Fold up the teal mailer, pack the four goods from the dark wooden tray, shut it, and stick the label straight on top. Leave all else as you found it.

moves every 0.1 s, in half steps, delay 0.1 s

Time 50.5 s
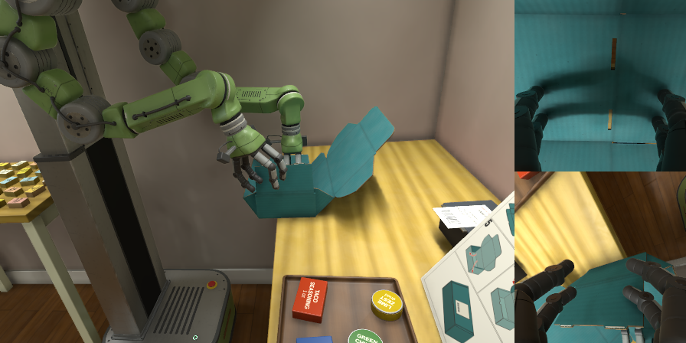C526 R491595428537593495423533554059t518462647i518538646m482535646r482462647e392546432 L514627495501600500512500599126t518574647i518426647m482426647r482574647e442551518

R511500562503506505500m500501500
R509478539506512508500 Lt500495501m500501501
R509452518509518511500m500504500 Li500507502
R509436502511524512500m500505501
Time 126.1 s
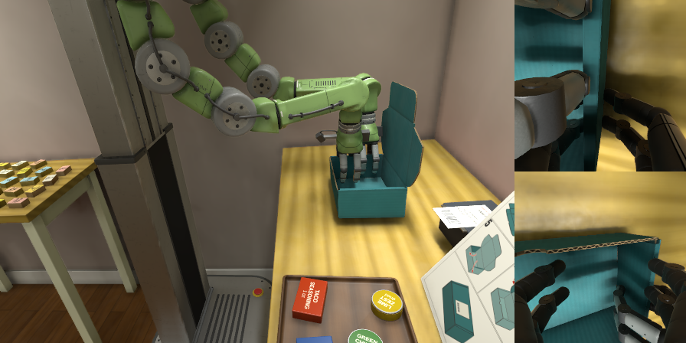C526 R552612469505595530512470595093t519453646i518562644m482561645r482452647e476549427 L572623483502598480510520597005t518509645i518488645m482487645r482508644e496550508

Ri500468502m500469501
R486534498i500468502m500469501
R490520502i500469501m500470500
R495508506i500470500m500471499
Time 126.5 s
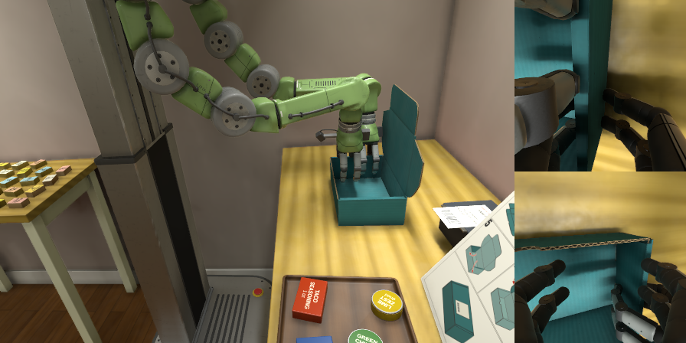C526 R552611469505595530512469594085t519452646i518554646m482553646r482452647e476548427 L572623482502598480510520597005t518509645i518487645m482487646r482507644e496550508

R499498504i500472499
R498492499
R500484497i500479498m500500501 Lt500498499i500511495m500513494r500498500
R502480501i500509500m500517501 Lm500514493
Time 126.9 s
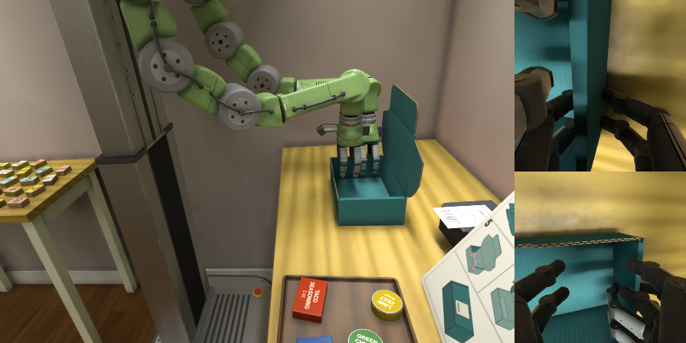C526 R552609470503597525513475596062t519452646i518531647m482528646r482452647e478547429 L572623483501598479510521597005t518508644i518487645m482486646r482506644e496551508

Ri500520501m500520501
Ri500521501
Ri500513500m500507500
R500498497t500503501i500497500m500498500r500502500 Li500509496m500511495
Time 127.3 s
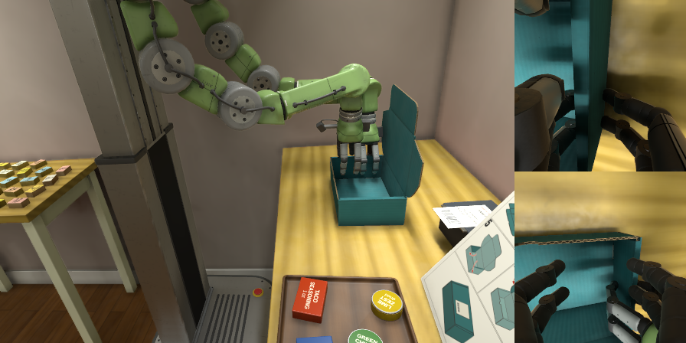C526 R553607470503597523512477597073t519452646i518542647m482545647r482452647e479546430 L572623482501598479510520597005t518509644i518487645m482486645r482507644e495551508

R511490475493500502500t500506501i500496500m500496500r500505500 Lt500499500i500504499m500505498r500499500
R525482448485500503500t500506500 Lt500501500i500499500m500499500r500501500
R535476433480498502500t500505500i500495500m500495500r500505500 Li500499500m500499500
R535476430480500502500t500505500m500495500r500505500 Lt500502500i500498500m500499500r500502501
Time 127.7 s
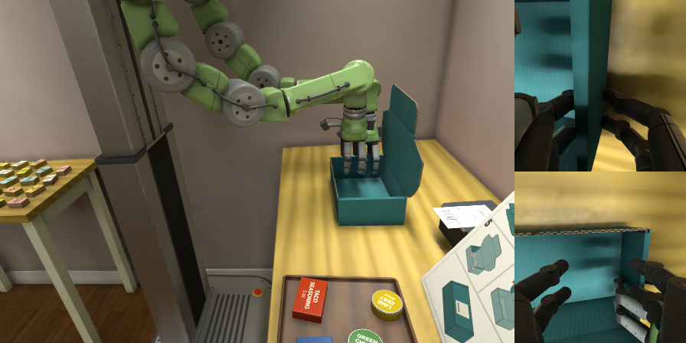C526 R556605465502599517512483598068t519457647i518542647m482543647r482456647e481544429 L572623482501598479510520597006t518509644i518486645m482485646r482507644e496550508

R526480428483500501500t500505500i500495500m500495500r500505500 Lt500503501i500498500m500498500r500503501
R515486426485500503500t500505500i500495500m500495500r500505500 Lt500506501i500495500m500496500r500506501
R502492423489500501500t500505500i500495500m500495500r500505500 Lt500512502i500490501m500489501r500516502
R487500419t500505500i500495500m500495500r500505500 Lt500512501m500491500r500514502
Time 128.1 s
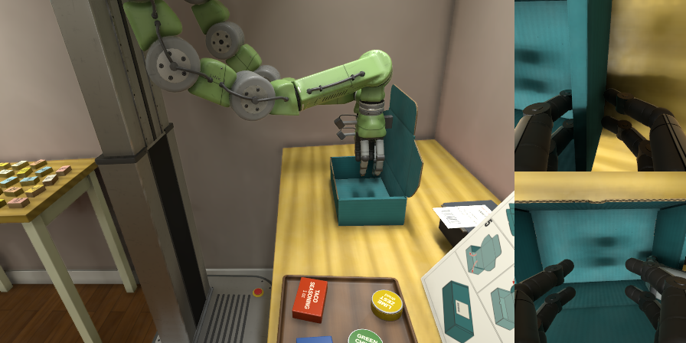C526 R562601449500600505512495599058t519463647i518537647m482538647r482461647e486540427 L572624482501598479510521597013t518512645i518484645m482483646r482510644e495551508

R480506418497500500500t500505500i500494500m500495500r500505500e479502472 Li500495501m500495501e503500500
R480506418497500500500t500505500i500494500m500495500r500505500 Lt500504501i500498501
R482506419494500500500t500505500i500494500m500494500r500505500
R482506422t500505500i500494500m500494500r500505500 Lr500501500
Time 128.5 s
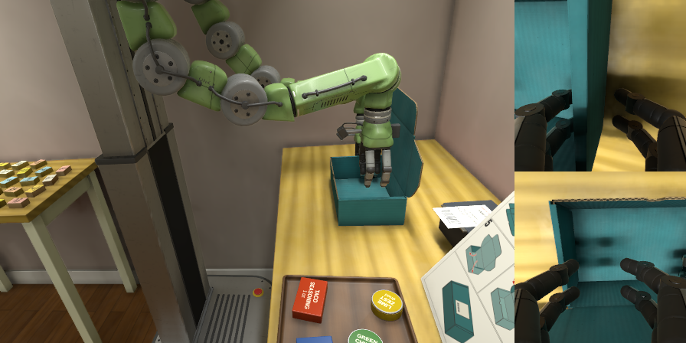C526 R559601431500600502512498599045t519469647i518530647m482532647r482467647e482541421 L572623482501598479510521597032t518524646i518476646m482475647r482524646e495551508

R487504447t500505500i500494500m500494500r500505500
R494500479t500505500i500494500m500494500r500505500
Rt500505500i500494500m500494500r500505500
Rt500505500i500494500m500494500r500505500
